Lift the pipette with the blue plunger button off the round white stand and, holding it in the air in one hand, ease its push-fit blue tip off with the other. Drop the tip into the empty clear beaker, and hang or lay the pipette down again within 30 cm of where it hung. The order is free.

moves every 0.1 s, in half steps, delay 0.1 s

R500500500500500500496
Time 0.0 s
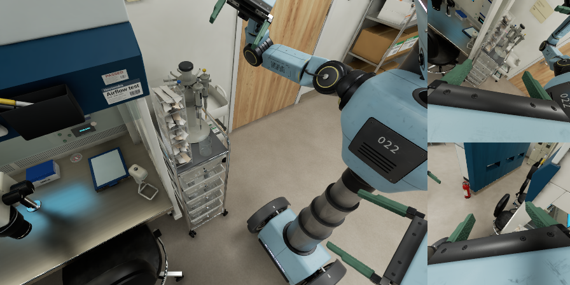C550 R511554385456542421413460528110e544600457 L564602289439534571561463570110e636645232

R496504495500498500500
R490508487501496497484
R476518469500490496500
R462528453501484491485
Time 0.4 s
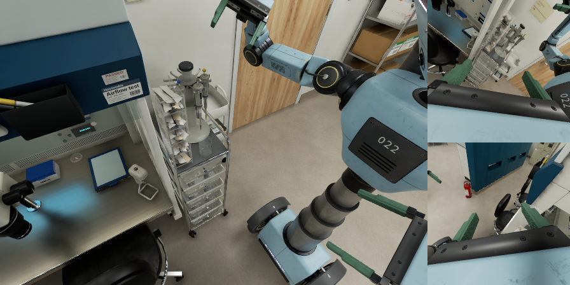C550 R510555383458543420411461526093e544600457 L564602289439534571561463570110e636645232

R453540437499480492500
R451550425495476493484
R453558420491478493500
R459562420485480496485
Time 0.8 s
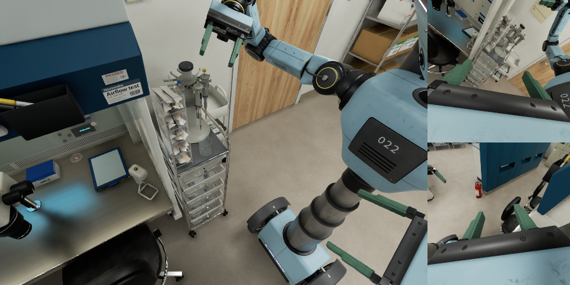C550 R500565368474544414406467512063e545595458 L564602289439534571561463570110e636645232

R465570424479484496500
R474576429475490498490e508472503
R479582437471498499500e496506500
R485584445469504498500e495528498
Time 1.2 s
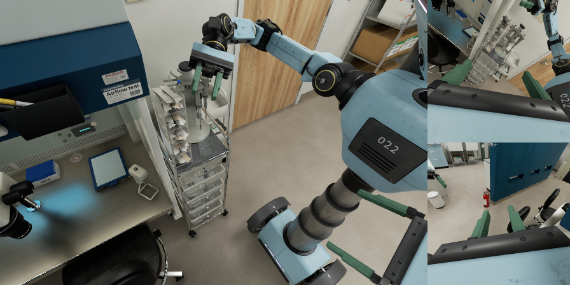C550 R493581352483530406405471507040e547586459 L564603289439534571561463570110e636645232

R489588459469512498500e497554497 Le502500499
R491596473471520497500e504588498
R495594489471528497500e518600501
R499584503476532499500e534592507
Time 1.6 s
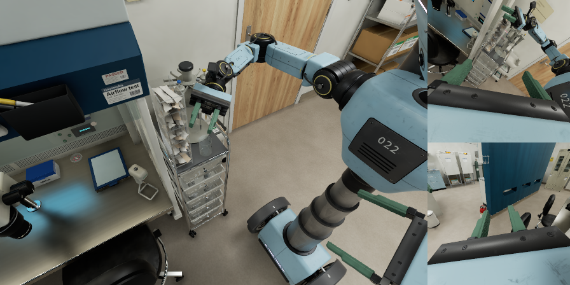C550 R490601345473509404406476524040e547598459 L564603289439534571561463570110e636645232

R500578515481534497500
R501572523483534496500e541556509
R501566532488536497500e544552507
R501562539489538496500e544544507
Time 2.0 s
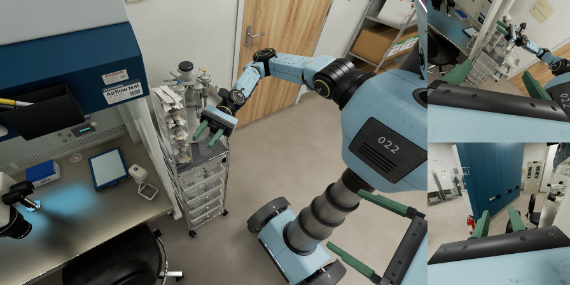C550 R490619349447496415417483553040e557617461 L564602289439534571561463570110e636645232

R501556543491538495500e542536506
R502552545493538494500e540536502
R501548548495538493500e541538500
R502544549495538493500e540536498
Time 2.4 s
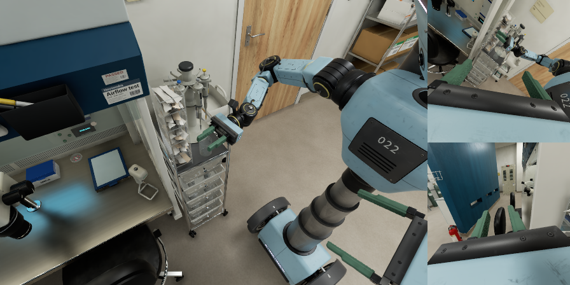C550 R491630358428494431432489572040e564624461 L564603289439534571561463570110e636645232

R501540552495538493500e540534496
R501536552495538493500e540536492
R501536554495538493500e537536491
R500532556495538493500e536534489
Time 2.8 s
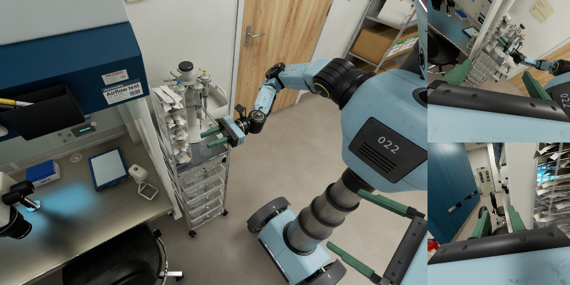C550 R491638369411496455455494589040e573632460 L564602289439534571561463570110e636645232

R500528556496538491500e534532488
R500524556496536491500
R500520556496536491500
R500516556496538491500
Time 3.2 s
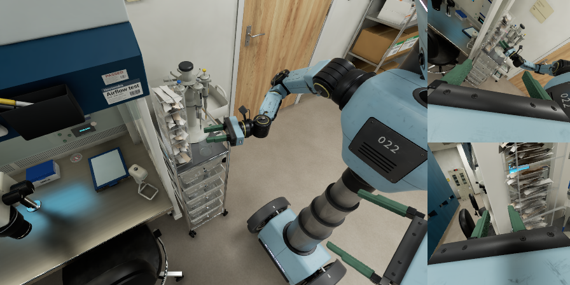C550 R491644381402501481481499598040e581638458 L564602289439534571561463570110e636645232

R500514556496538491500
R498510557496538491500
R497504558496538491500
R496498556498538490500
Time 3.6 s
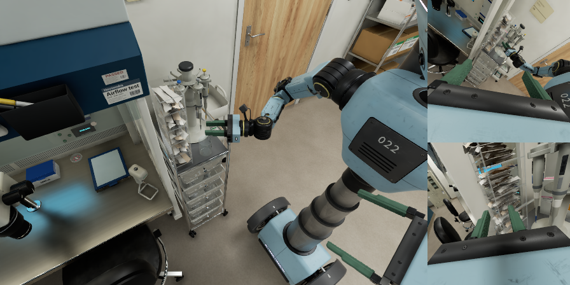C550 R491646394401508509509503600040e585645453 L564602289439534571561463570110e636645232

R497494554498538490500
R494486553498538490500
R491478550498536490500
R487472547500536489500
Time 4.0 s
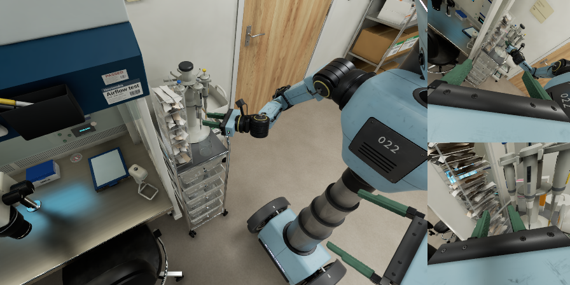C550 R490644405408515536537503593040e583651447 L564602289439534571561463570110e636645232

R491474539500530489500
R494478527499522494500
R497488514498512496500
R498494505
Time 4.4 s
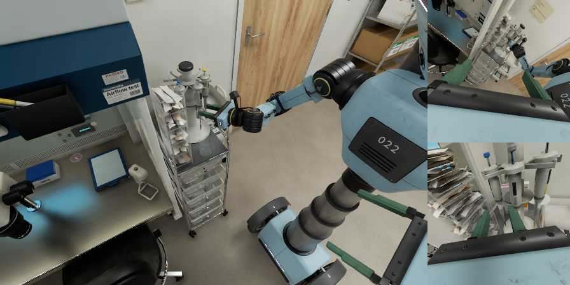C550 R488639413418521553554500584040e575654440 L564602289439534571561463570110e636645232

hold
hold
hold
R490500502503502501500
R479500507503504503500
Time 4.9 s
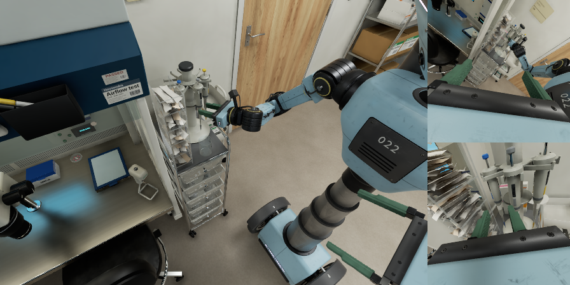C550 R488638413418521554555500584040e574655440 L564602289439534571561463570110e636645232

R460502513505506507500
R445504519506508508500
R440504523506508508500
R443506529505506507500
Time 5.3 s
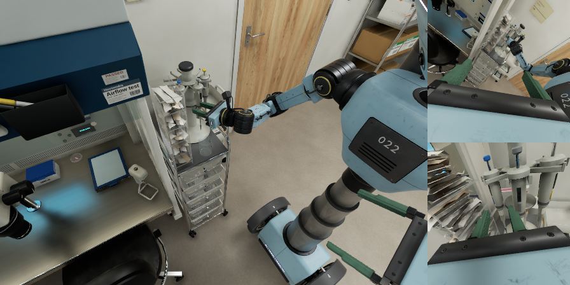C550 R480639416420516558559500581040e570654438 L564602289439534571561463570110e636645232

R451506532502504504500
R459508531501504502500
R461508530
R462510529500502500500
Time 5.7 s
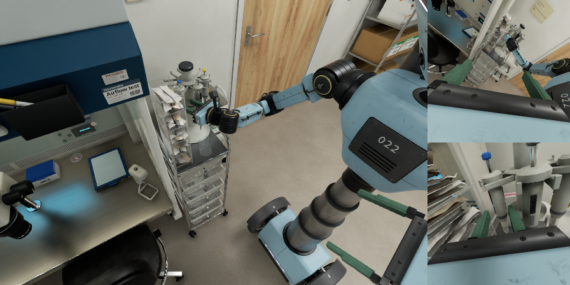C550 R469640422422512562562500578040e565653438 L564602289439534571561463570110e636645232

R472508525
R481504517500502500500
R491502508
hold
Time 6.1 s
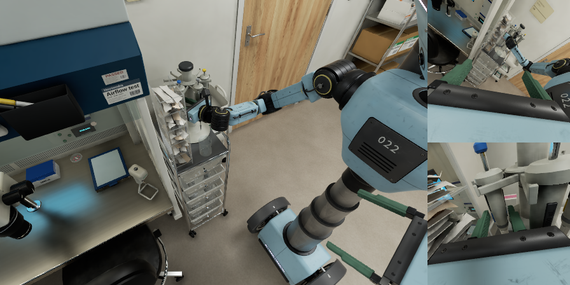C550 R462642428423512563563500577040e563651438 L564602289439534571561463570110e636645232

hold
R500500500500500500460
hold
hold
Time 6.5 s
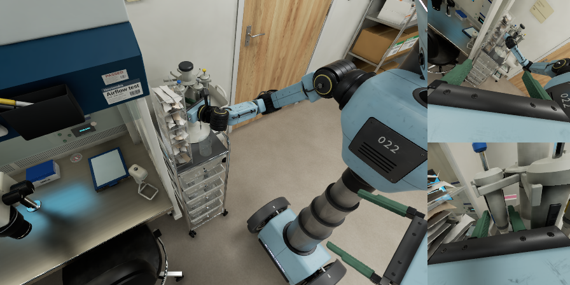C550 R462642428423512563564500577037e562651438 L564602289439534571561463570110e636645232

hold
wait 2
R500490500
R502482499500498500500
R506482498500490500500
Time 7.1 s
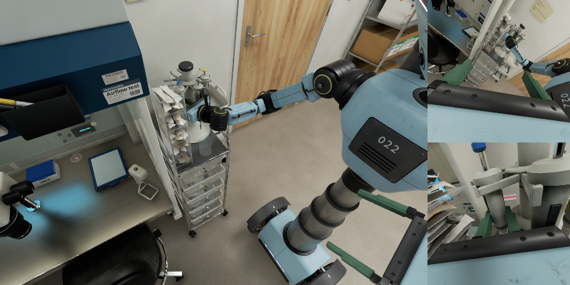C550 R462641428423512563564500577028e562651438 L564602289439534571561463570110e636645232

R512488497500480500500
R515492496500472500500
R520496496500466500500
R522498495500464500500
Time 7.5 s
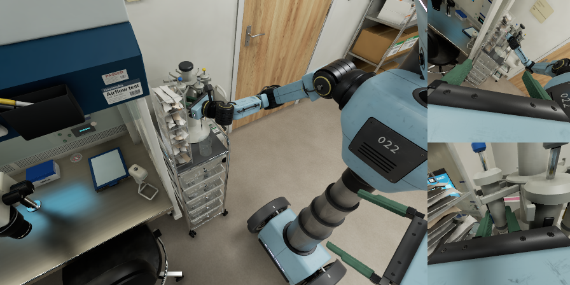C550 R464639427416512552553500585028e567648445 L564602289439534571561463570110e636645232

R523498492501466502500
R518498486501476502500
R510498478500486500500
R504496463
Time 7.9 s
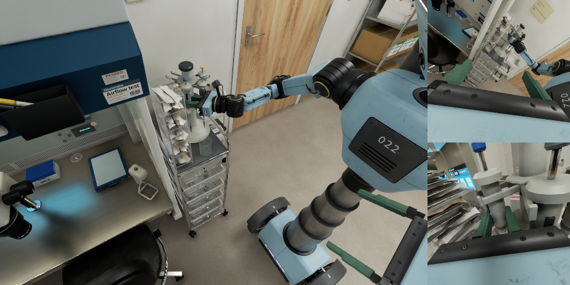C550 R469638425406512531531500595028e579642455 L564602289439534571561463570110e636645232

R505492450500498500500 L498502501500500500495
R507480451 L493506503
R510468459 L485514506500502500481
R514456466499500498500 L471528514499506498500
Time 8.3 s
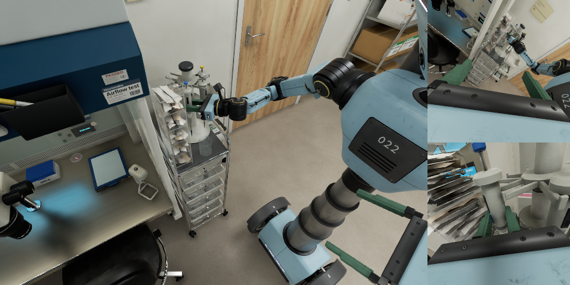C550 R470636416405512528529500596028e575643453 L563603289439534571561464570110e636645232

R517454469497502497500 L457540521499508498464
R526468458495506493500 L444550526499510498500
R537482445492510491500 L437558531499510498477
R542492430488512488500e443540429 L433562531497510499500
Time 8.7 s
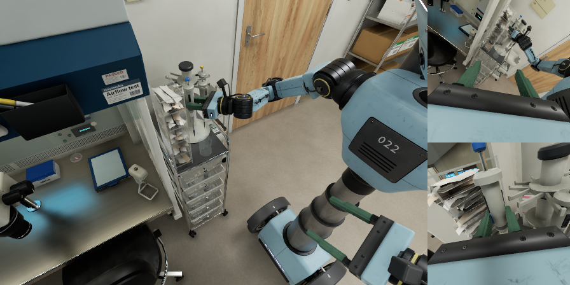C550 R474628408406515530531501595028e567643450 L555611294444535575565463566074e632648237

R543496416487510484500e436546406 L433562531497510499487
R532498402486500482500e436538397 L433562531499512498500
R518500390483488481500e445528397 L433562531499512498491
R504504387483478481500 L434560533497510499500
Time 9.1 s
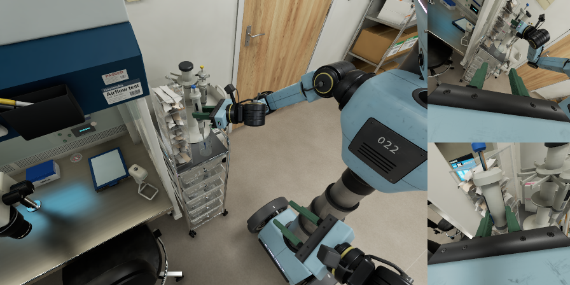C550 R483627391410528533536506593028e554651432 L540625301451537579570463561047e624651244

R496506389484472483500 L434560533498510501495
R492506390484470483500 L434560533499510498500
R491504393484468483500 L434560533499510498497
R489504394485468485500e483504431 L433560531497510499500
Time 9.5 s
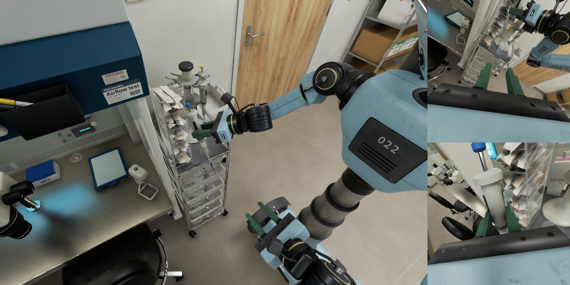C550 R483628367411543513520513597028e546654413 L526638308458538582575463555033e614651252

R491506397485470485500 L436560529497510499500
R494504405487472486500 L443554529499510498500
R495502417488474488500 L451544523500508500500
R496502441490482491500 L466532517498506501500
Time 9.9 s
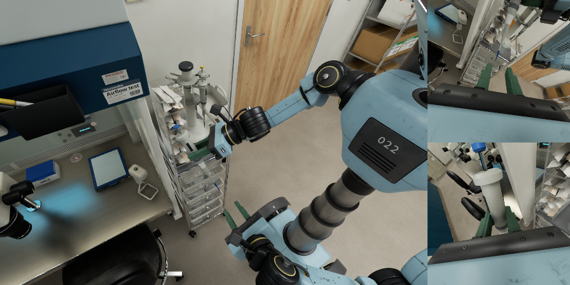C550 R481628345417554488501522597028e542654399 L512651315465539585579463549030e603647260

R498502464493490494500 L479520511
R499500483
R500500496500498500500 L498502501
hold
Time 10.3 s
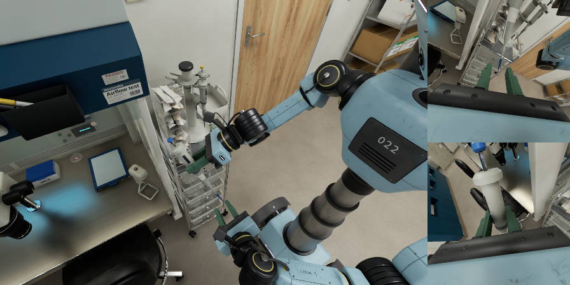C550 R480629335421557478493527596028e541653394 L507656318468540586580463547030e598644264

hold
hold
hold
L499504507
L496508515500500500495
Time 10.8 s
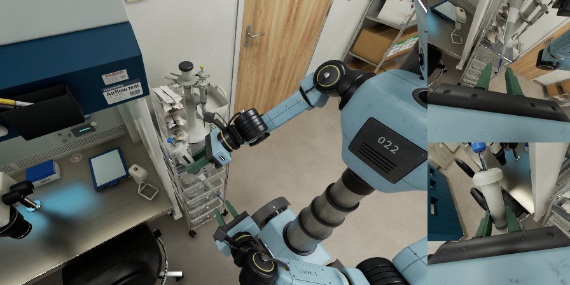C550 R480629335421557478493527596028e541653394 L507656318468540586580463547030e598644264

L495514528
L493518540500500500495e494506531
L492520543
L490516537
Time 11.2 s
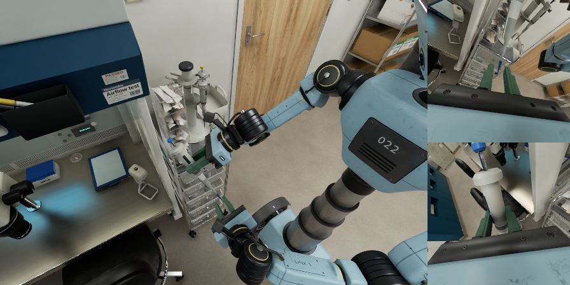C550 R480629335421557478493527596028e541653394 L505659324468540586580463547023e597645268

L491514525
L493510518
L496504511
hold
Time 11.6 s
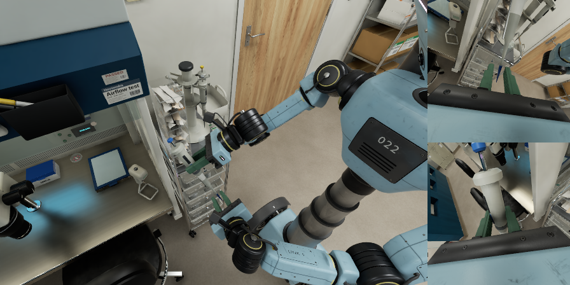C550 R480629335421557478493527596028e541653395 L504662330468540586580463547023e595645273

hold
L500500500500500500478
L500500500
hold
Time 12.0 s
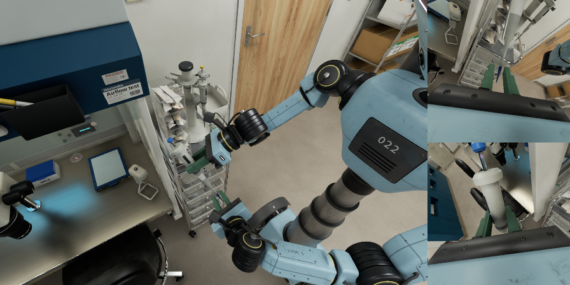C550 R480629335421557478493527596028e541653395 L504662330468540586580463547013e595645273

hold
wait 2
L501502497
L504506498
L506508498
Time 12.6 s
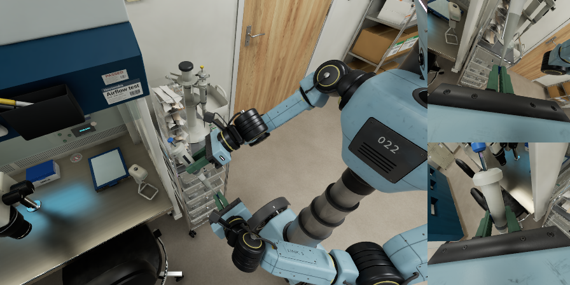C550 R480629335421557478493527596028e541653394 L504662330468540586580463547005e595645273

L507512497
R498496501500500500500 L509516496499500498500
L511520495
L512524493
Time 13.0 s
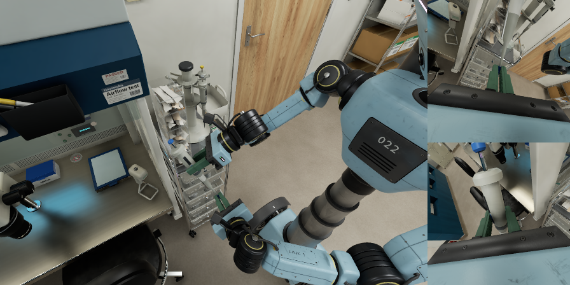C550 R481630335422558478493527596028e541654394 L505662330467539586580463547005e596646273

L512524493
L506508498
hold
L501500502
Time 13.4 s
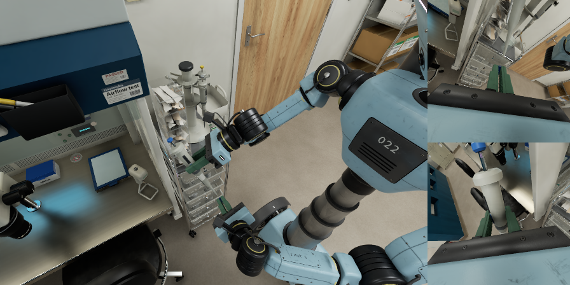C550 R480629335421557478493527596028e541653394 L506666329468540586580463547005e598647272

hold
R501500502
R501502513501504502500
R503502527504508505500e509508511
R504504550508514508500
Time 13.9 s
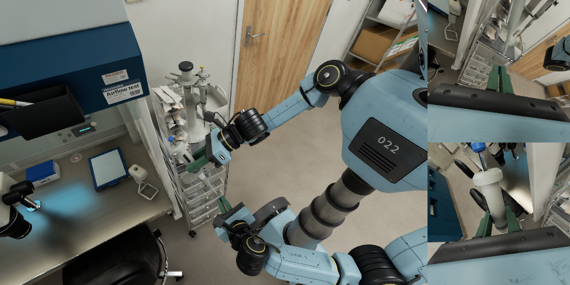C550 R480629337420556480494527596028e541654395 L507666329468540586580463547005e598647272

R506504574511522510500
R505506593513526514500
R507508603513530516500
R508506605516532517500e529506568
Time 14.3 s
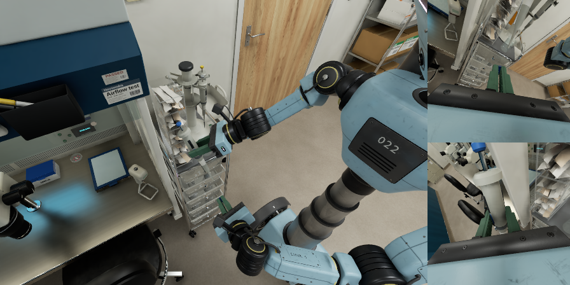C550 R482631357413549501511518598028e546655408 L507666329468540586580463547005e598647272

R508506605516532517500e532502565
R507506608516530517500
R504508611514528518500
R496510613514524518500
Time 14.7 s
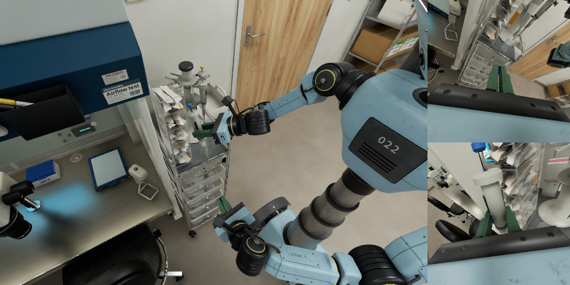C550 R483632377410537522528510596028e551655420 L507666329468540586580463547005e598647272

R485512611516516517500
R469512605516506517500e556464596
R459514598513498516500
R456516584511492515500
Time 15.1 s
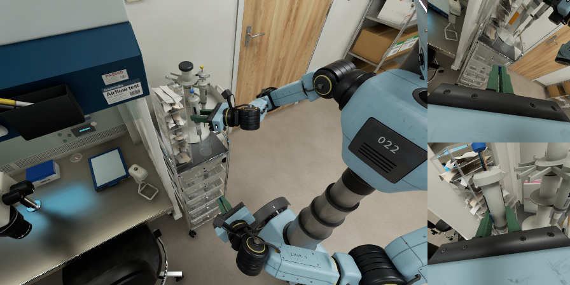C550 R478634401408522534535504593028e562649441 L507666329468540586580463547005e598647272

R456516569509490511500
R467512549508492508500
R480506530504494505500
R493502514
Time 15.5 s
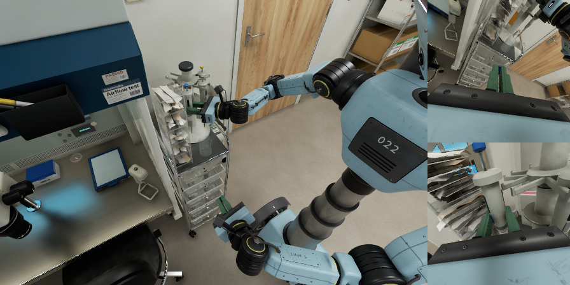C550 R470637414405513529529500596028e571641453 L506666329468540586580463547005e598647272

R497502503
hold
hold
R499500509
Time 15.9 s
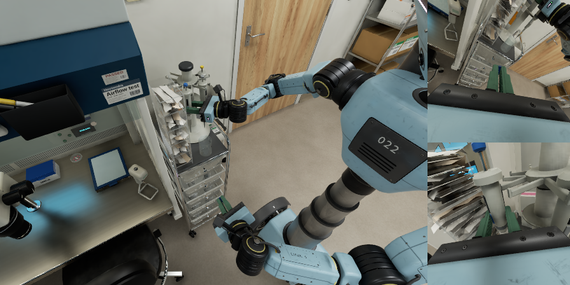C550 R470637415405513528528500596028e572640455 L506666329468540586580463547005e598647272

R500500520
R498502531
R497504538
R497504538503500501500
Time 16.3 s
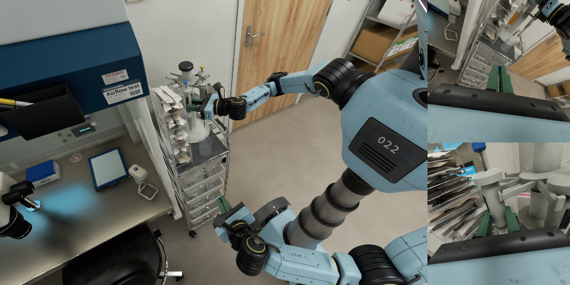C550 R469638420405513528528501596028e574639456 L507666329468540586580463547005e598647272

R497504534
R499510522
R500516511
R502516504
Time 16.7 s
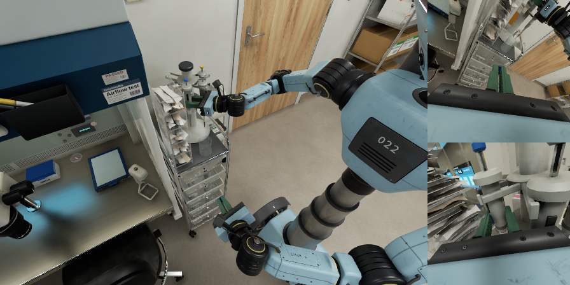C550 R469640426405512528528500596028e579637458 L507666329468540586580463547005e598647272

R500514500500500500516
R500508500
R500502500
hold
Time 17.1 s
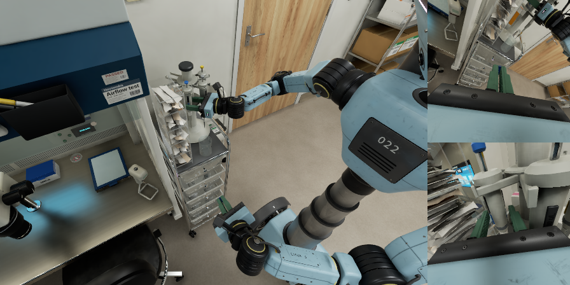C550 R469642426405512528528500596044e580638458 L507666329468540586580463547005e598647272

hold
hold
R512498497
R525496492
R542496486
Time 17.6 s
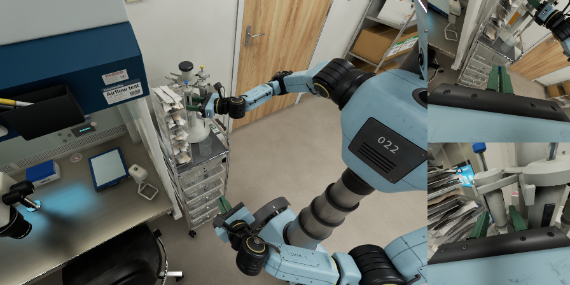C550 R470642426405512528528500596044e580638458 L506666329468540586580463547005e598647272

R552498480497500499497
R544506466495496498500
R529518451494490496496
R518532429491484495500
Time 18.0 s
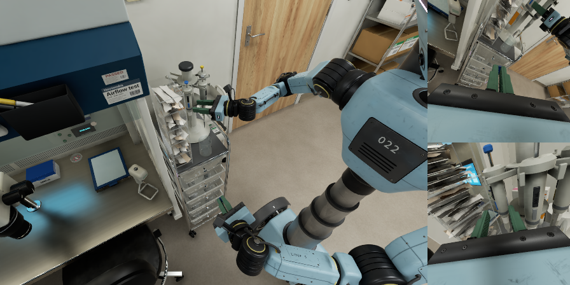C550 R480643420404514525526501597038e586640458 L507666329468540586580463547005e598647272

R517544412489478494496
R518548401488476492500
R521550397487476490497
R523546397485474491500
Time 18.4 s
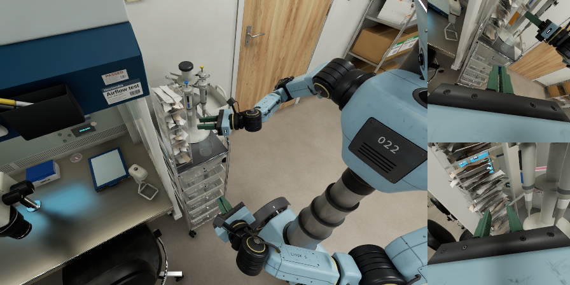C550 R485653398402521507509510599031e585646453 L507666329468540586580463547005e598647272

R528542399485474491500
R536536397487474490500
R540532396487474490496
R545526396485474489500
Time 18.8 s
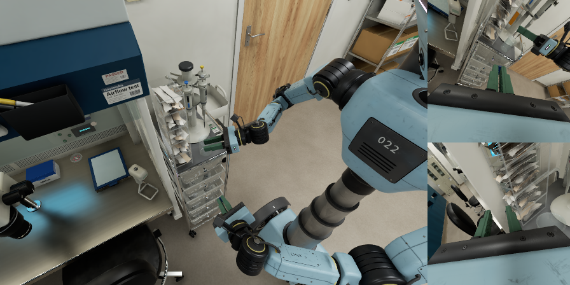C550 R491661378404527488493518598027e584650448 L507666329468540586580463547005e598647272

R550522398485474489500
R555518400485474491500e506526469
R557514399485474491500e505526467
R558510401487474490500e503524466
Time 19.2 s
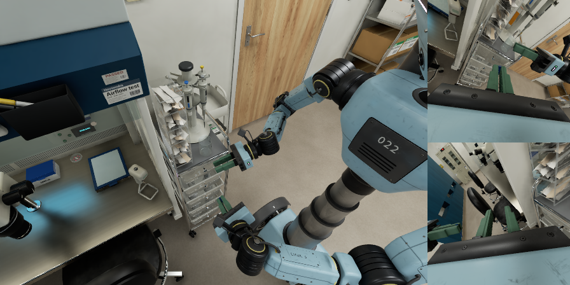C550 R502665356411531468477530593027e584656441 L507666329468540586580463547005e598648272

R559508405487474490500
R557506415488476492500
R549504427489480494500 L500500500
R534502448491486495500
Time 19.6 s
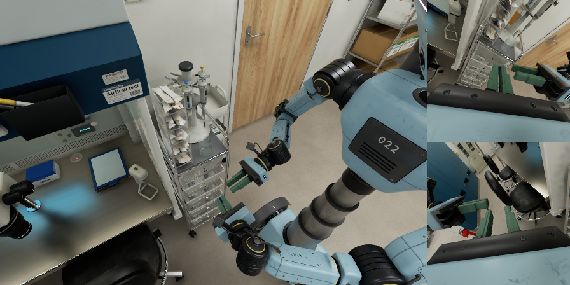C550 R514667336420532449463540584027e585661434 L507666329468540586580463547005e598647272

R522502469496490495500
R509502485
hold
hold
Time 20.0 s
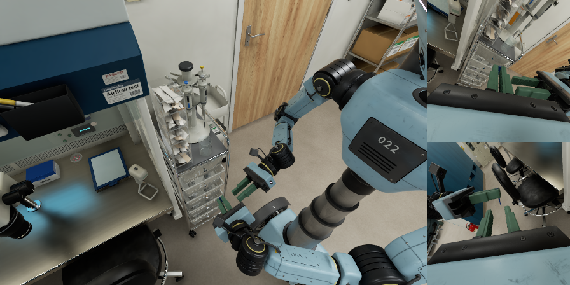C550 R518667330424533444460543581027e584663431 L506666329468540586580463547005e598647272

hold
R493502499500500500497
R484506494500500500495
R475510487
R468512481
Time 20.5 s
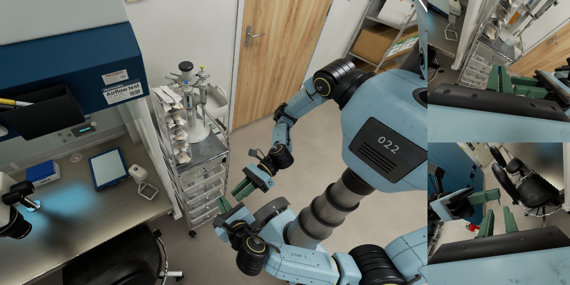C550 R517668330424533444459543580022e583663430 L507666329468540586580463547005e598647272

R468512481
R472512481
R478508483
R484506487
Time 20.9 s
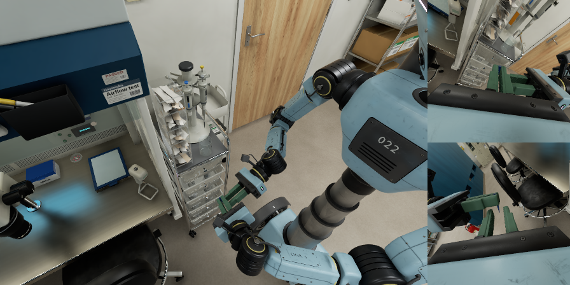C550 R510671326424533444460543581022e578664426 L506666329468540586580463547005e598647272

R492504492
hold
hold
R498500501500500500478
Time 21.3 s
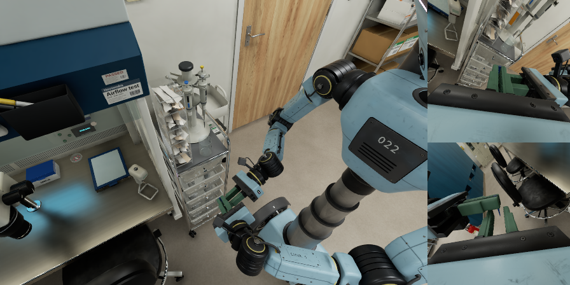C550 R508671324424533444459543580022e577665423 L506666329468540586580463547005e598647272

hold
hold
hold
hold
